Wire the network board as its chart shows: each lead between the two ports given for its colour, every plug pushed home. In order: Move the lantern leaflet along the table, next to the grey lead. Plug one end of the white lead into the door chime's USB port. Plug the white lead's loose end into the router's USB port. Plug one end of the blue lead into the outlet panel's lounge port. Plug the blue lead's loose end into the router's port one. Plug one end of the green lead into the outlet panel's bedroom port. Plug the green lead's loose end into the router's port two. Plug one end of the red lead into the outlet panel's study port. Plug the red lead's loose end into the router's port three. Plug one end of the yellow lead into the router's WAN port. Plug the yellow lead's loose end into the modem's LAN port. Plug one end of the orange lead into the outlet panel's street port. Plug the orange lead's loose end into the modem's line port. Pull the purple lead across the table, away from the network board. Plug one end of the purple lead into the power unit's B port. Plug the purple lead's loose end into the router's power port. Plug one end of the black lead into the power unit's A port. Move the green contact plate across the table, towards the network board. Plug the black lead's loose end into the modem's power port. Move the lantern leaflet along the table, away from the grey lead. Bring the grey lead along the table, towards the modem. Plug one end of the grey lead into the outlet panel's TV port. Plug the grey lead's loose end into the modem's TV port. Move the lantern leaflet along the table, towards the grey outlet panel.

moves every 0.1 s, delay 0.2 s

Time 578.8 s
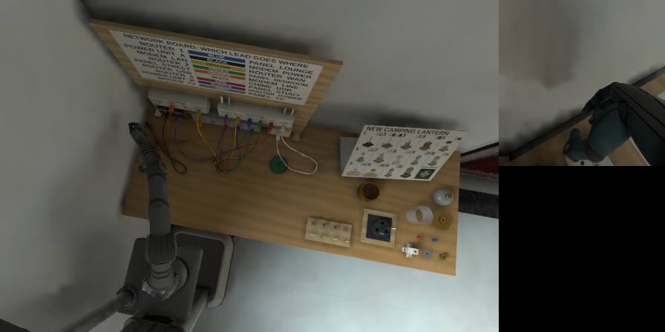C578 R396782349485568572451432554014t514521590i514558592m505536562e437729237

R506502506495515519500
R506503505495515519500
R506505504495516519500
R507507502494516519500
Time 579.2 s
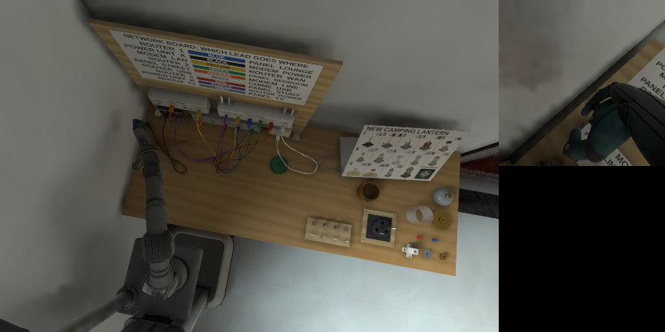C578 R397782352482567572478426564014t514521590i514558592m505536562e435729238

R507509501494516519500
R508511500493515518500
R508512499493515518500
R507513497493515518500
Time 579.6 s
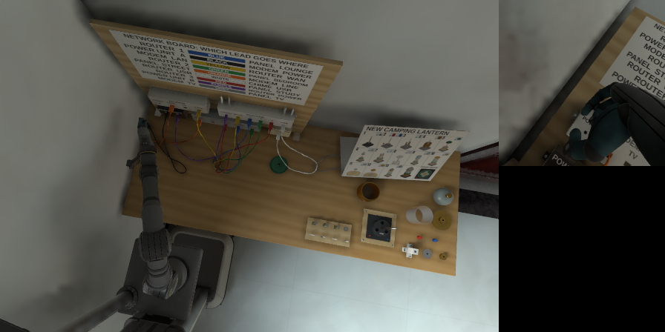C578 R399785353479568571506429570014t514521590i514558592m505536562e432729239

R506515496493515518500
R506516495493515518500
R505517494492515518500
R505519493492516518500
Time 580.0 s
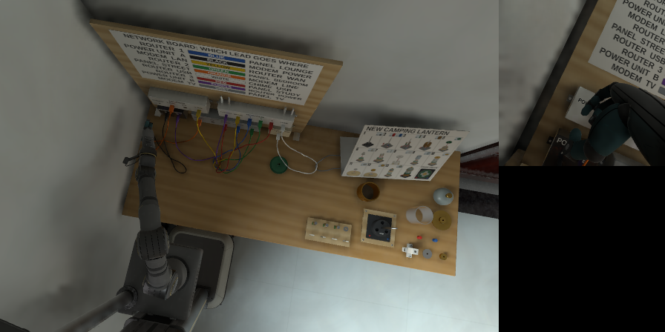C578 R401789352477569569532439572014t514521590i514558592m505536562e430730240

R504520491492516518500
R503521490492516518500
R502521489491515518500
R501522488491515518500
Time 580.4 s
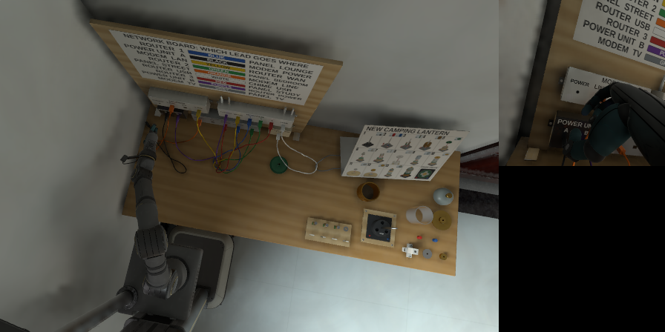C578 R402795350474569567556454569014t514521590i514558592m505536562e429731242

R500523487491515518500
R499525486491515518500
R499526485491515517500
R498529489491514516500
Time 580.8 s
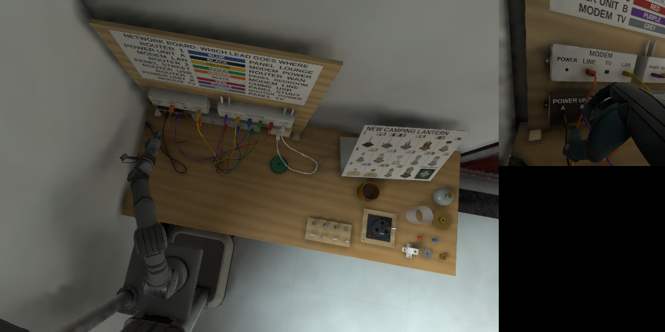C578 R403803346471570565575474561014t514521590i514558592m505536562e428731243

R499532496493511513500e504515516
R500530502495508509500
R501520504
R501509502
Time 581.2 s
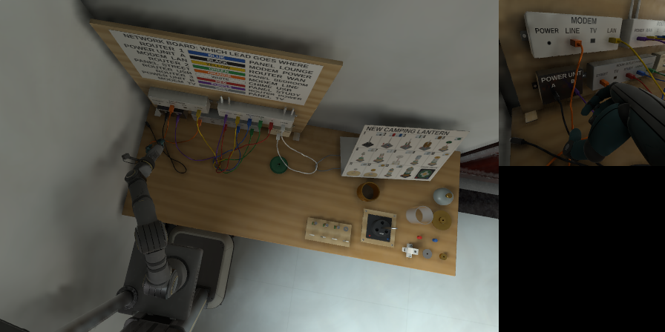C578 R402812342468570563587495549014t514521590i514558592m505536562e428734246

hold
hold
hold
R496508509
